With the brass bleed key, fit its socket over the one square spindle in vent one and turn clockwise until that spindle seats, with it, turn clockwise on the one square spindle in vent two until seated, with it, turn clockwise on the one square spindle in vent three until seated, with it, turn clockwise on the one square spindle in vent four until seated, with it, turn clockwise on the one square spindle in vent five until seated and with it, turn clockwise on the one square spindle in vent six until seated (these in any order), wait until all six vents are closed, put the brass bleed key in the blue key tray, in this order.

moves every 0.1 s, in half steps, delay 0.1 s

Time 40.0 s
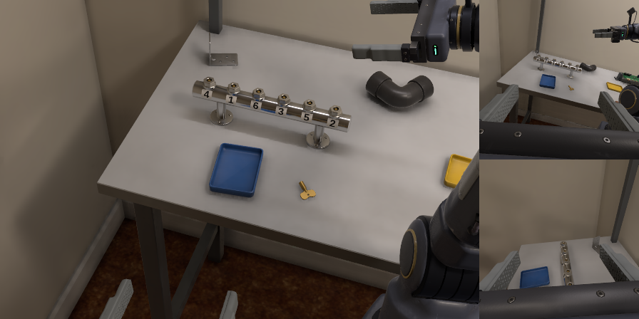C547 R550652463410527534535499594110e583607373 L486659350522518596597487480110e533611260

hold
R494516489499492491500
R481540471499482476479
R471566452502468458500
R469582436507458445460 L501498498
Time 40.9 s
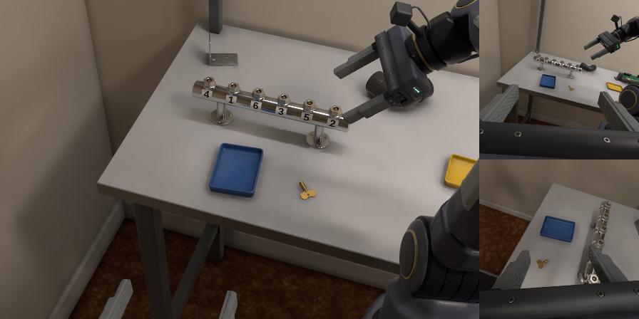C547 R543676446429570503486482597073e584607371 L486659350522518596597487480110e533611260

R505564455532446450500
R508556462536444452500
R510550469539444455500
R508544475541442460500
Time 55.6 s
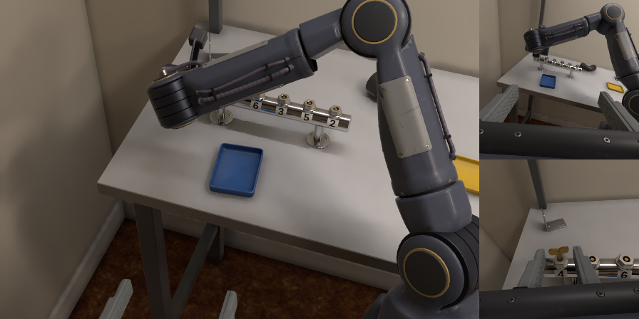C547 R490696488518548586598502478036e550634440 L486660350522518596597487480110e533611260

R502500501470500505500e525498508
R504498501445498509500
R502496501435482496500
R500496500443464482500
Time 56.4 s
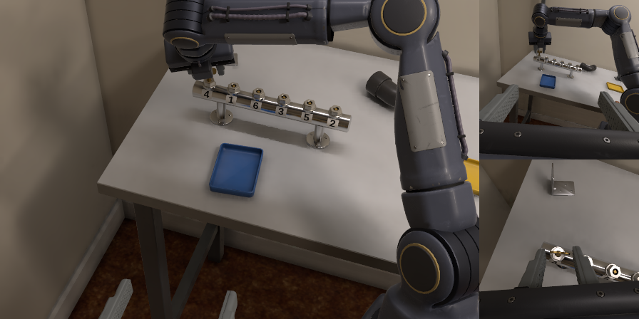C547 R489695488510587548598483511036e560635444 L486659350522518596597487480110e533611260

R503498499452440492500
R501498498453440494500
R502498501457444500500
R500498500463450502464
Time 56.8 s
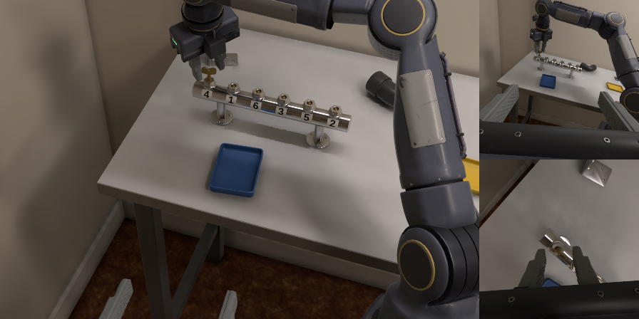C547 R490695488503598517583487555036e561641450 L486660350522518596597487480110e533611260

R503498499480468503500
R501496496493488502500
hold
hold
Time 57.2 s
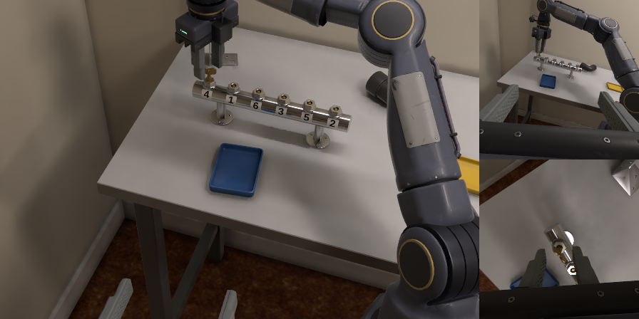C547 R490695488500600500567500574029e559646453 L486660350522518596597487480110e533611260

R501500498500500500500
hold
hold
hold
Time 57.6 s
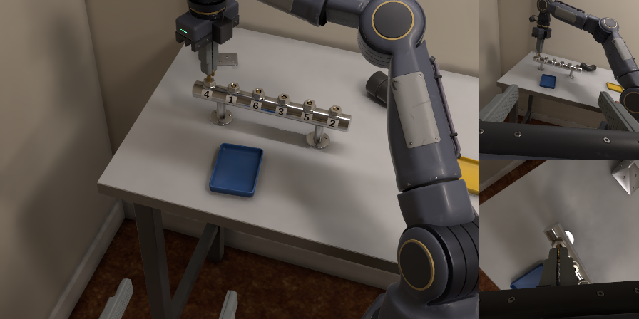C547 R490695488500600500567500574002e559646453 L486659350522518596597487480110e533611260

hold
R501500498500546500500e500502500
R501500498500592500500
R501500498500616500500
R501500498500618500500
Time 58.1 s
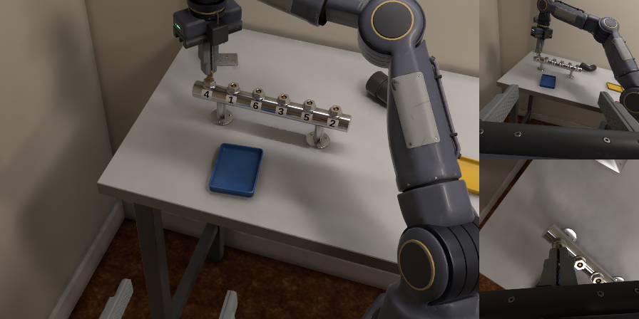C547 R490695488500600500591500542002e559646452 L486660350522518596597487480110e533611260

R501500498500618500500e496492494
R501500498500620500500
R501500498500618500500
R501500498500618500500
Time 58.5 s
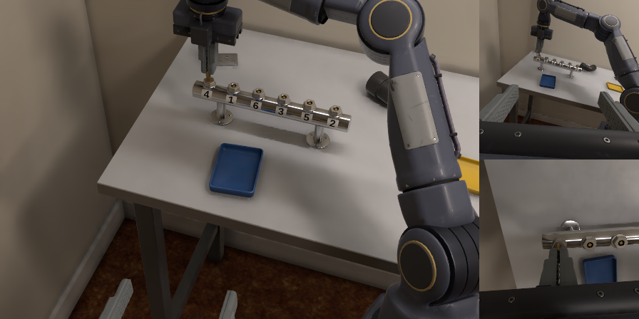C547 R490695488500600500592500461002e558643451 L486660350522518596597487480110e533611260

R501500498500618500500e494492493
R501500498500616500500
R501500498500616500500
R501500498500618500500
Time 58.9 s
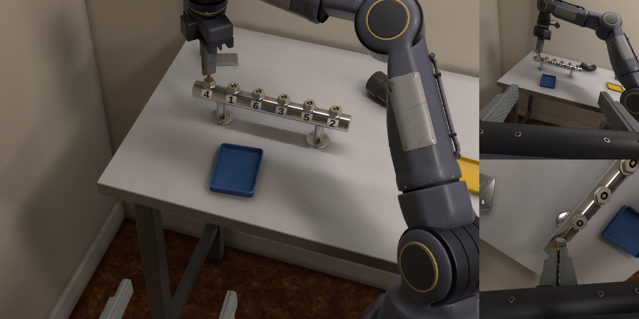C547 R490695488500600500534500406002e557641449 L486660350522518596597487480110e533611260

R501498498500618500500e494494493
R501498498500616500500
R501498498500616500500
R501498498500620500500
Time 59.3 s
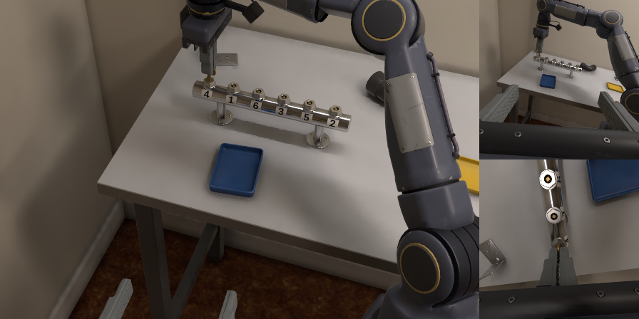C547 R490695488500600500453500412002e556639447 L486660350522518596597487480110e533611260

R501498498500618500500
R501498498500618500500
R501498498500618500500e497494492
R501498498502618501500
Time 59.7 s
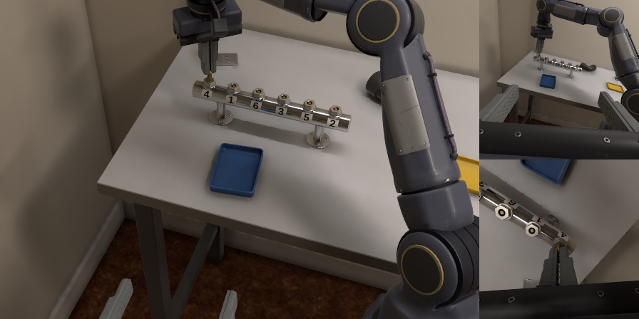C547 R490695488500600500403500476002e554637444 L486659350522518596597487480110e533611260

R501498498502616501500
R501498498500620500500
R501498498499618502500
R501498498500618500500e497496492
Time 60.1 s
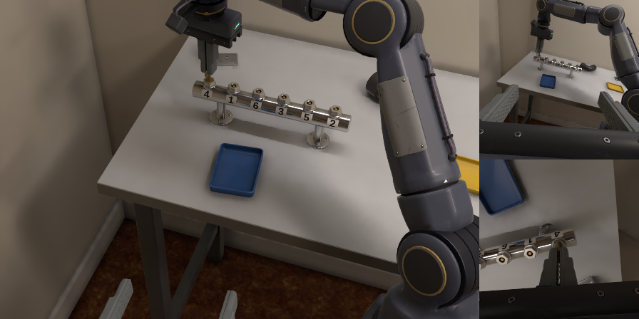C547 R490695488500600500416501554002e553635442 L486660350522518596597487480110e533611260

R501498498502618501500
R501498498500618500500
R501498498500618500500
R501498498500610500500
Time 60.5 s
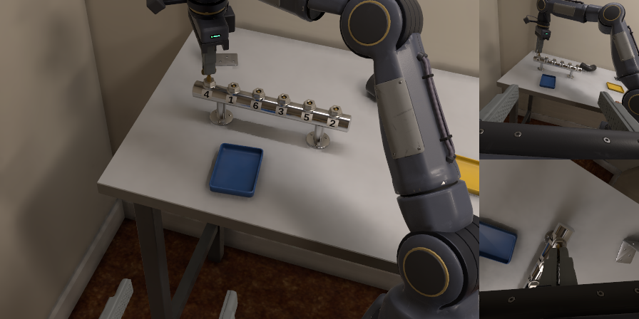C547 R490695488500600500483501599002e552634441 L486659350522518596597487480110e533611260

R501498498502574501500
hold
hold
hold
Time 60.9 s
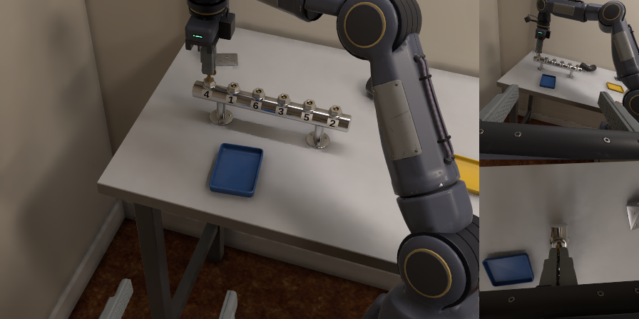C547 R490695488500600500526500597002e550632439 L486659350522518596597487480110e533611260

R501498498500500500534
hold
hold
hold
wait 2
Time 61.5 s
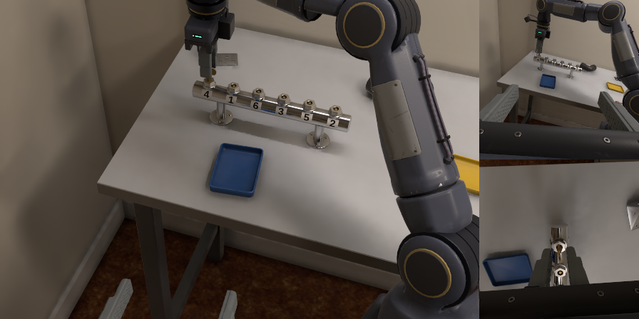C547 R490695488500600500526500597027e550632439 L486660350522518596597487480110e533611260

hold
hold
R503498499500476500500
R501498498500430500500e508508512
R501498498500394500500
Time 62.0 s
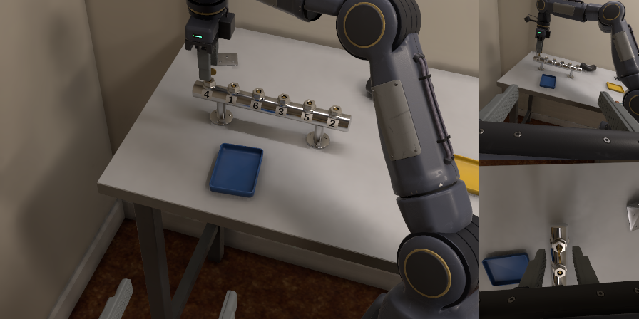C547 R490695488500600500520500598036e550632439 L486660350522518596597487480110e533611260

R503498499500384500500
R501498498500382500500
R501500498499382502500
R501500498500380500500
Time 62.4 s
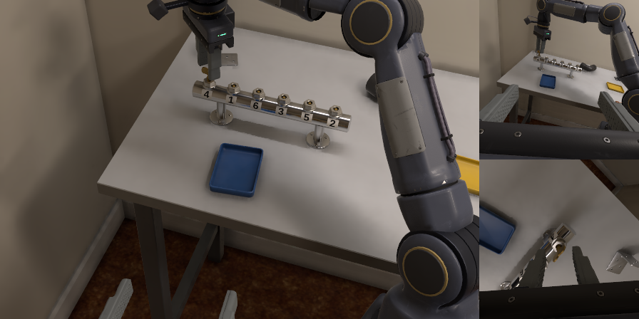C547 R490695488500600500446500584036e552634441 L486659350522518596597487480110e533611260

R503498499500380500500e509512514
R501498496500380500500
R503498499500384500500
R501498498500380500500
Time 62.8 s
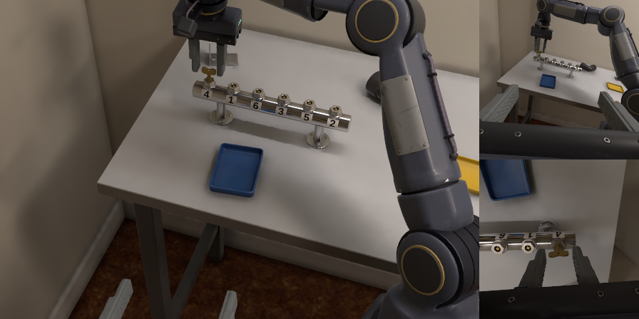C547 R490695488500600500401500515036e554636444 L486660350522518596597487480110e533611260

R501498498500380500500
R501498498500384500500e506514513
R503498499500380500500
R503498499500382500500
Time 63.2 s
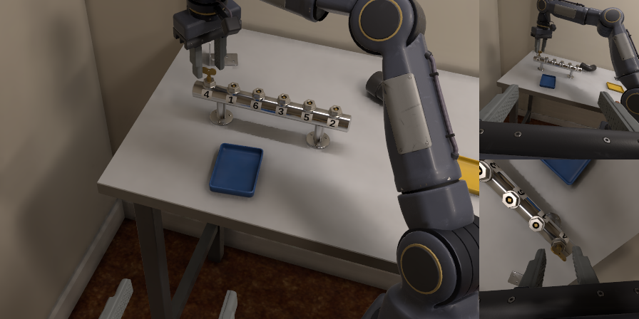C547 R489695488500600500423500436036e555637446 L486660350522518596597487480110e533611260

R501498496500380500500
R501498496500382500500
R503498499500382500500e506514513
R501498498502382501500
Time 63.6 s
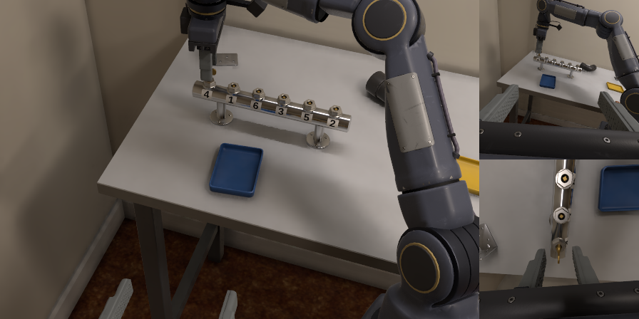C547 R490695488500600500496500400036e557639447 L486659350522518596597487480110e533611260

R501500498500382500500
R501498498500382500500
R503498499500382500500e504516512
R503498499502382501500
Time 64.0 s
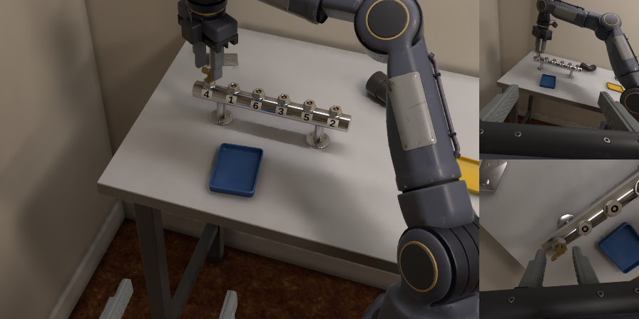C547 R490695488500600500572499430036e557642450 L486660350522518596597487480110e533611260

R501500498500382500500
R501498498500382500500
R501498498500382500500
R501498498500388500500e505516510
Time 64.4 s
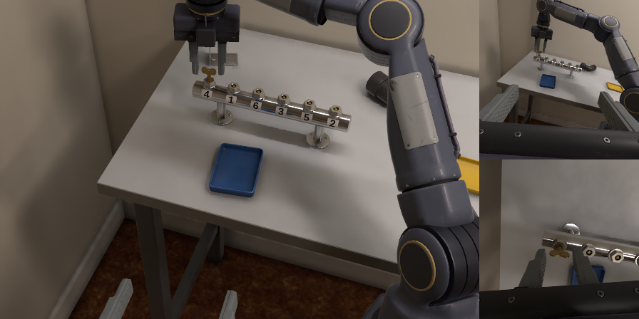C547 R490695488500600500600500507036e558644451 L486660350522518596597487480110e533611260

R501498498500396500500
R503498499500420500464
R503498497500460500500
R501498496
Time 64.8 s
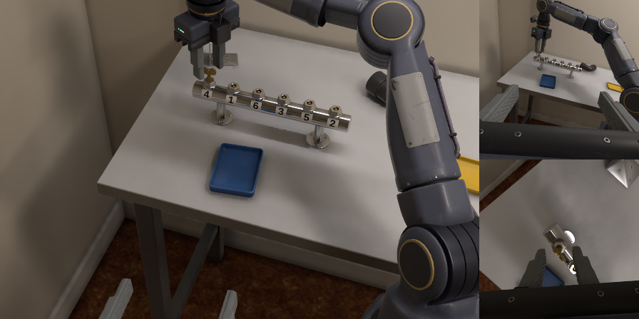C547 R490695488500600500571500571036e559647453 L486659350522518596597487480110e533611260

hold
hold
hold
hold
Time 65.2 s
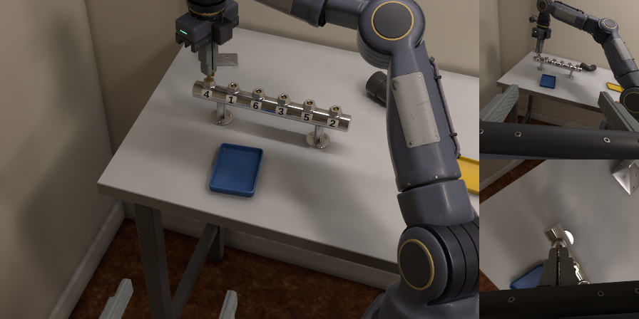C547 R490695488501600500567500574002e559647453 L486660350522518596597487480110e533611260

hold
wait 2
R501498498499546502500
R501498498499592502500
R501498498502618501500e496492494
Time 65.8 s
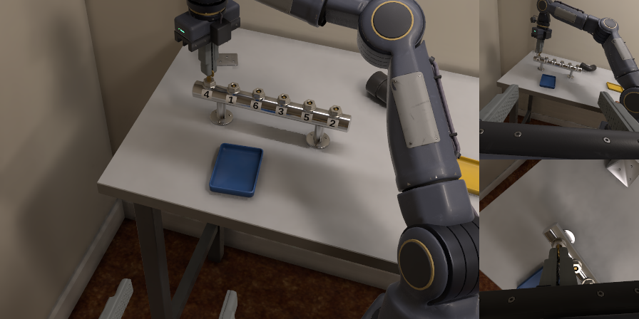C547 R490695488500600499581500559002e559646453 L486660350522518596597487480110e533611260

R501498498501616498500
R501498498500618500500
R501498498500618500500
R501498498502618501500
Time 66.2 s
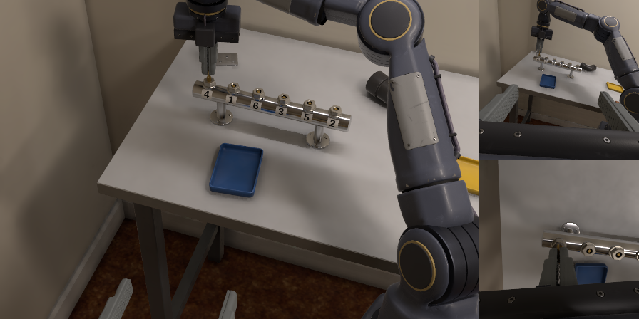C547 R490695488500600500598500480002e558644451 L486659350522518596597487480110e533611260

R501498498500616500500e497492492
R501498498500620500500
R501498498500620500500
R501498498500618500500
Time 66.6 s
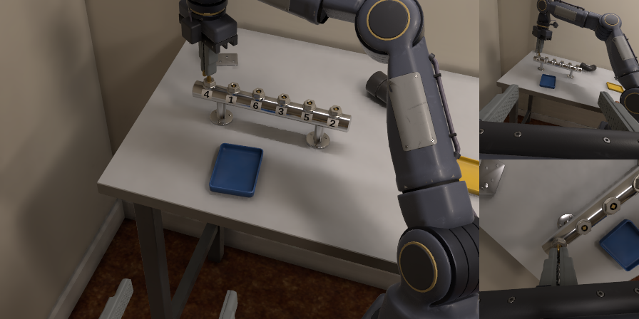C547 R490695488500600500552500415002e558642449 L486660350522518596597487480110e533611260

R501498498500618500500
R501498498500616500500e496494494
R501498498500618500500
R501498498500618500500
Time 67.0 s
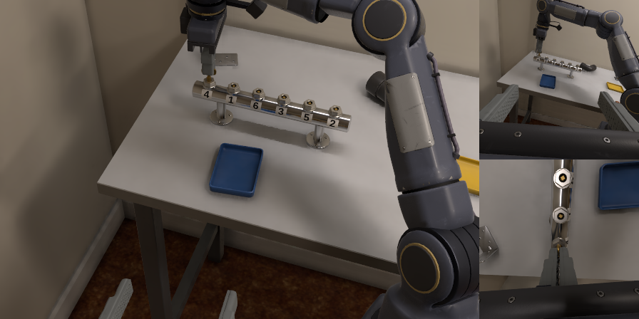C547 R490695488500600500472500404002e556639447 L486659350522518596597487480110e533611260

R501498498500620500500
R501496498500620500500
R501496498500618500500e497494492
R501496496500618500500
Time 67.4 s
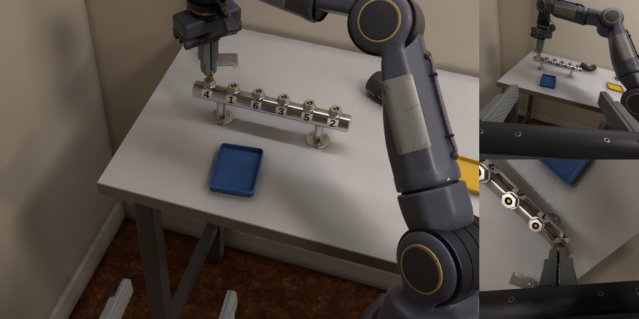C547 R490695488500600500410500456002e555637445 L486660350522518596597487480110e533611260

R501496496502618501500
R501496496500616500500
R501496498500618500500
R501496498499616502500
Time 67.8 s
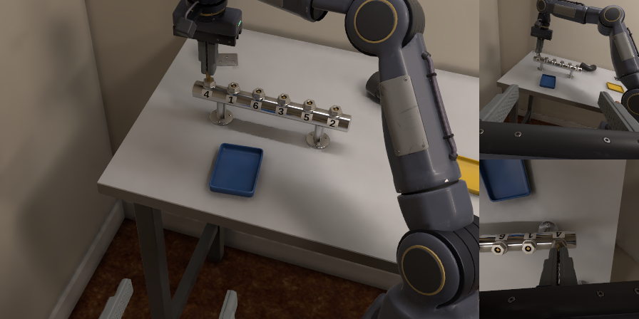C547 R490695488500600500407500537002e554635443 L486660350522518596597487480110e533611260

R501496498502610501500e496494494
R501496498502574501500
hold
hold
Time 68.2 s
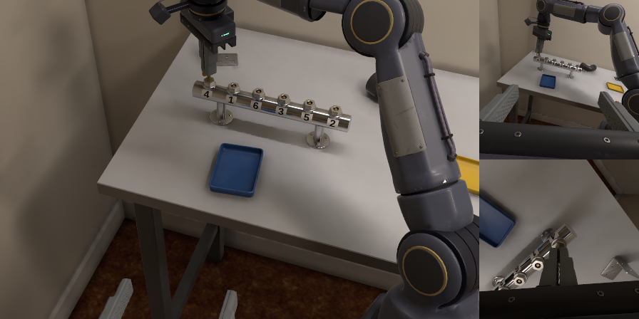C547 R490695488501600500446500584002e553634442 L486659350522518596597487480110e533611260

R501496498499500502500
hold
hold
R501496498500500500534
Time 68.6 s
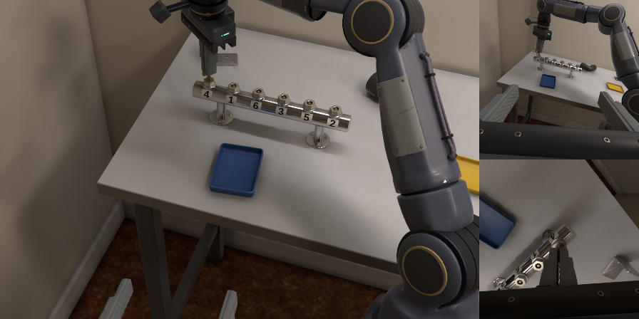C547 R490695488500600500446500584002e553634442 L486660350522518596597487480110e533611260

hold
hold
hold
hold
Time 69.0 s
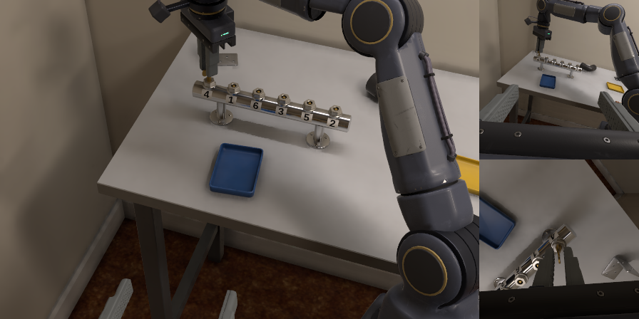C547 R490695488500600500446500584020e552634442 L486659350522518596597487480110e533611260

hold
R501500498500492500500
R501500498500456500500
R503500497500414500500
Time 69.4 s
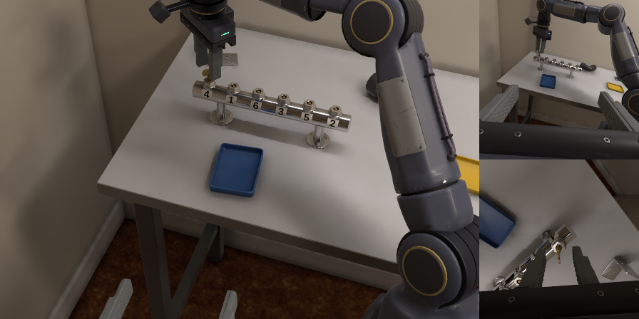C547 R489695488500600500443500582036e552634442 L486660350522518596597487480110e533611260

R503498497500392500500
R503498499500388500500
R501498498500386500500e508512512
R501498498500386500500
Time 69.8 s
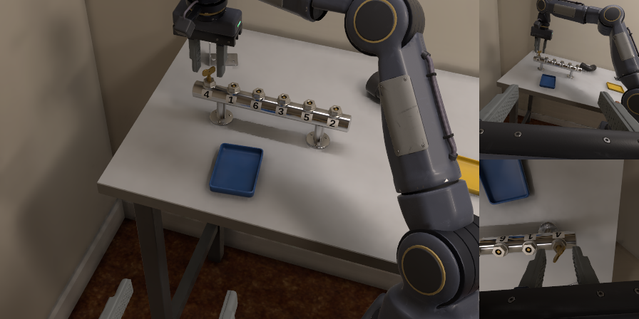C547 R490695488500600500402500520036e554635443 L486660350522518596597487480110e533611260

R503498499500386500500
R501498498500388500500
R501498498500388500500
R501498498500388500500e508514514
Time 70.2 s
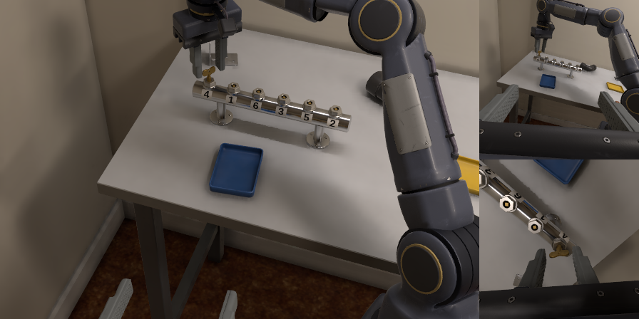C547 R490695488500600500417500444036e555637445 L486659350522518596597487480110e533611260

R503498499500386500500
R503500499500388500500
R501498498500386500500
R501498496500386500500
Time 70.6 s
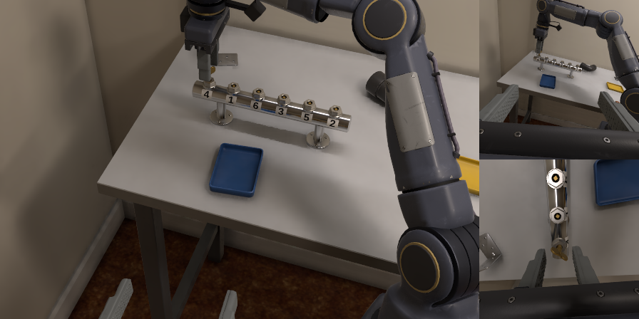C547 R490696488500600500483500402036e556639447 L486659350522518596597487480110e533611260

R501498496500394500500
R503498499500410500464e505514510
R501498498500444500500
R501498498500478500500
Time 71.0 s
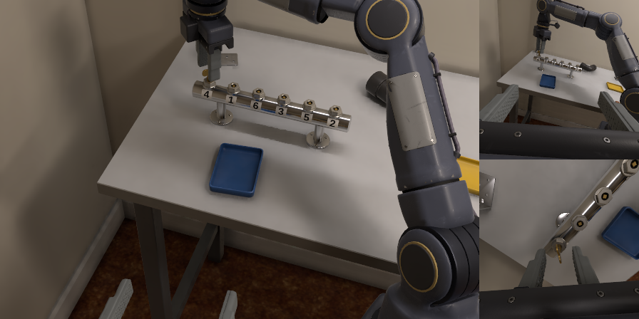C547 R490695488500600500550500413035e557641449 L486660350522518596597487480110e533611260

R501498498
hold
hold
hold
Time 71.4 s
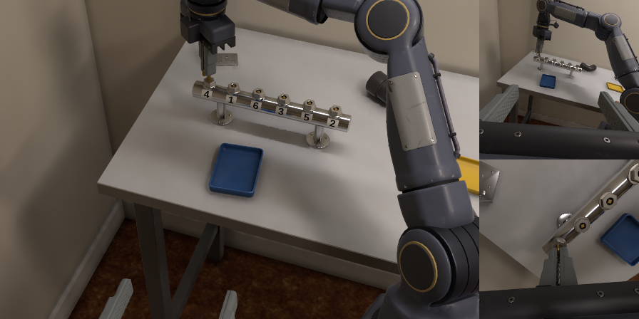C547 R490695488500600500553500415002e557642449 L486659350522518596597487480110e533611260

hold
R503498499500524500500
R503498499500550500500
R503498499500562500500
R503498499500562500500
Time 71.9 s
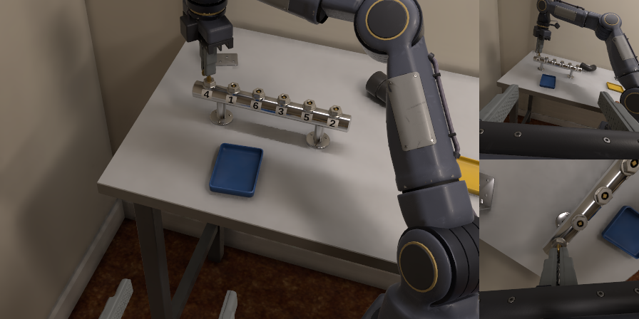C547 R490695488500600500539500408002e557641449 L486660350522518596597487480110e533611260

R501498498500558500500
R501498498501552498500
R501498498500540500500
R503498499502530501500
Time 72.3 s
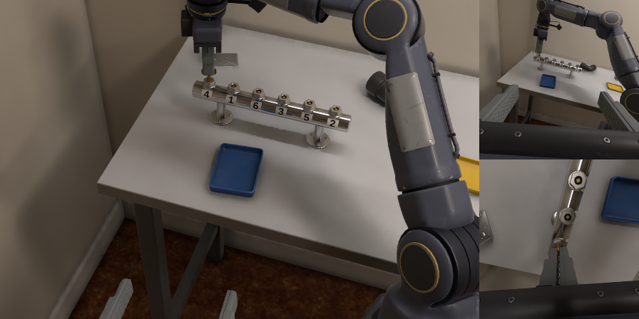C547 R490696488500600500499500400002e556640448 L486659350522518596597487480110e533611260

R503498499502522501500
R503498499500522500500
R501498498500522500500
R501498498500500500500
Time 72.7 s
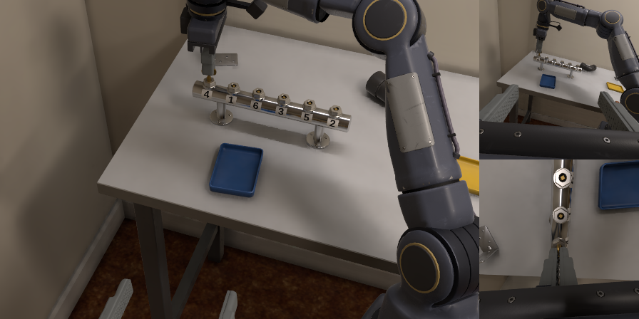C547 R490696488500600500480500402002e556639447 L486660350522518596597487480110e533611260

hold
hold
R503498499
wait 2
R503498499500496500500
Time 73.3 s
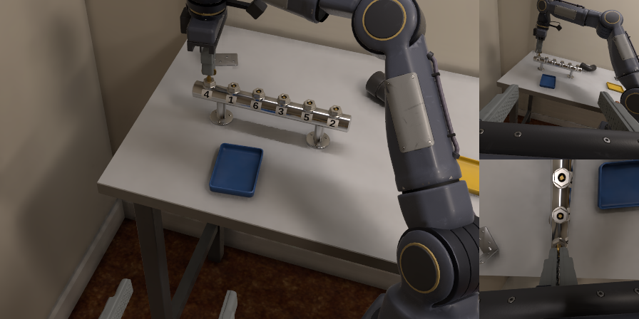C547 R490696488500600500481500402002e556639447 L486660350522518596597487480110e533611260

R501496498500488500500
R501488498501486498500
R501474498
R503472497502478501500
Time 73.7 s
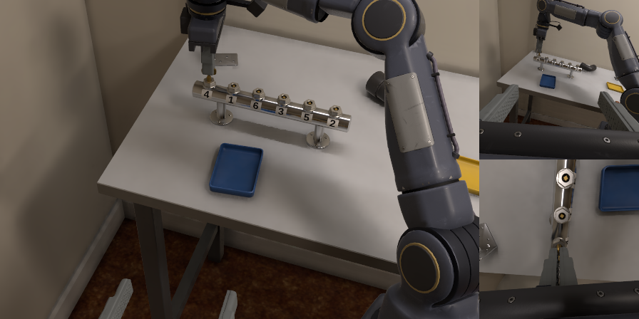C547 R490695488500600500487500401002e556639447 L486660350522518596597487480110e533611260

R506478496502450501500
R510484495500422500500
R515484495500402500500
R523484492500392500500e526498506
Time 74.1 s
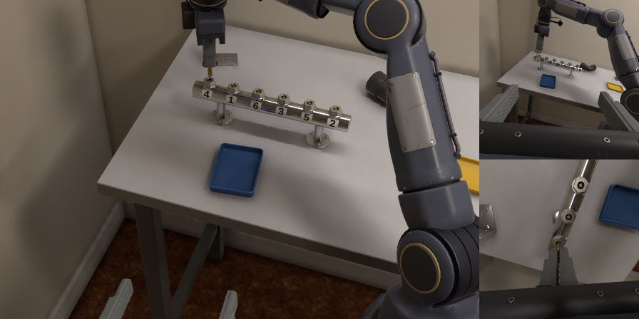C547 R490690488500600500519500402002e557638446 L486659350522518596597487480110e533611260

R528484489500388500500e532496506
R530486488500390500500e533496504
R529490488500388500500
R528496489500386500500
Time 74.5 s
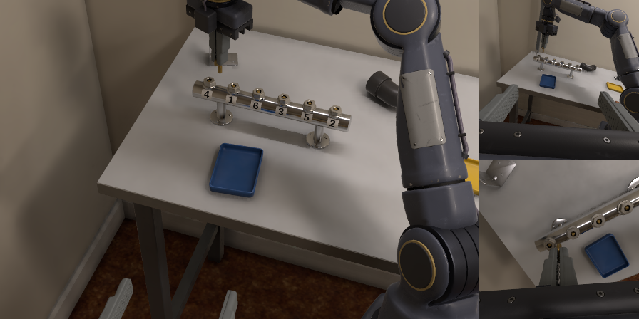C547 R495688487500600500582500443002e563637447 L486659350522518596597487480110e533611260

R525498491500388500500
R520502493500392500500
R511506494500400500500e517510511
R506508496500412500500e512514513
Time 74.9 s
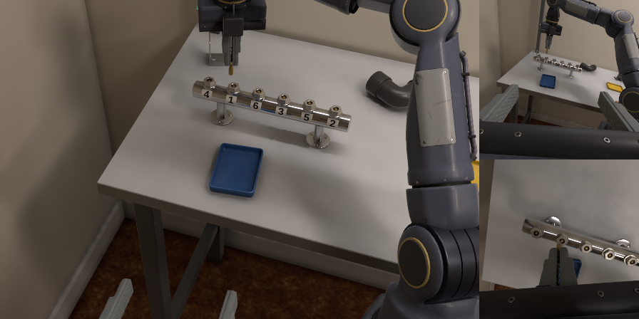C547 R500688485500600500598500517002e569636447 L486659350522518596597487480110e533611260

R503508497500430500500e506512511
R503504499500452500500
hold
hold
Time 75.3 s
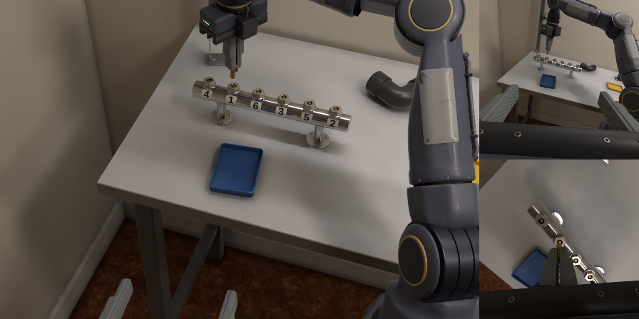C547 R501689485500600500577500564002e571639450 L486660350522518596597487480110e533611260

R501498496500500500500
hold
R501500496
R503504497
R503508497
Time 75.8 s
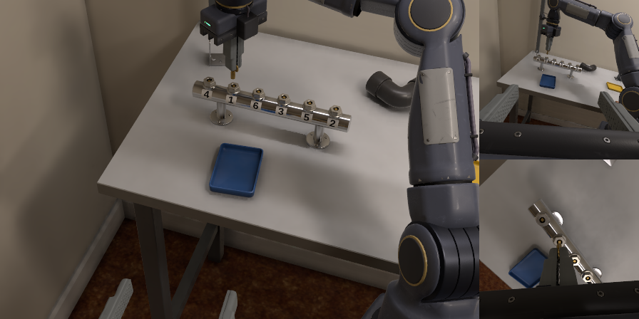C547 R501689485500600500575500566002e571639450 L486660350522518596597487480110e533611260

R503510497
R503510497
R503510499
R501510498
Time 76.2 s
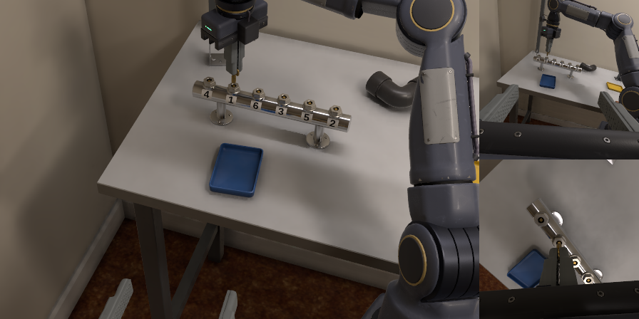C547 R501692484500600500576500566002e571639450 L486660350522518596597487480110e533611260

R501508498
R501506498
R503504499
R503504499
